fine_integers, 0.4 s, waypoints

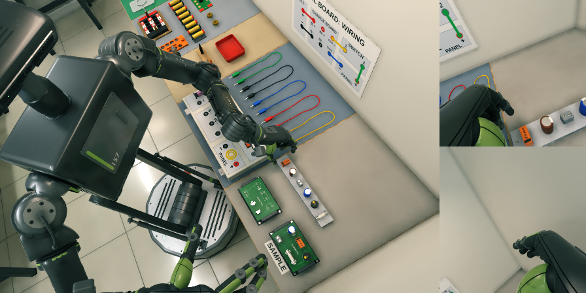R 465 -174 1278, 20 90 -39, 98 -16 13, 96, tips 15 -12 123, 21 106 124, 4 106 125, -13 107 122, -28 104 102. L 483 161 867, 24 -24 -94, -71 -71 0, 36, tips 15 -11 124, 15 -82 126, 6 -43 74, -10 -40 66, -21 -39 60. Camera 558 -192 1749, -30 34 -89, 94 29 -20
46503,-17405,127806,-16083,-14943,-12001,9600,1494,-1202,12307,2112,10563,12425,395,10632,12533,-1255,10667,12163,-2814,10435,10224,48278,16075,86698,27478,-11367,4809,3630,1515,-1142,12449,1472,-8195,12551,585,-4349,7421,-971,-4024,6616,-2129,-3916,5963

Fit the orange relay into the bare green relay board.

46555,-17284,127851,-16080,-14952,-12004,9600,1492,-1200,12307,2113,10562,12425,393,10631,12533,-1256,10666,12164,-2815,10434,10224,48854,15620,84000,27560,-11266,4896,2875,1520,-1541,12448,1471,-7506,12552,586,-4350,7432,-973,-4028,6623,-2086,-3905,5897
